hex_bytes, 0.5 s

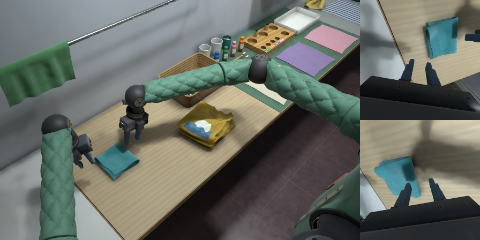R -180 958 827, -16 97 -16, 68 23 69, 46. L -323 902 666, 21 97 10, 92 -23 31, 30. Base. Camera 1027, 1 71 70, 100 -2 0

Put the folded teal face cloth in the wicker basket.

8286FF94B7AC7FB8009577DB82D6D299677099AB29800800800
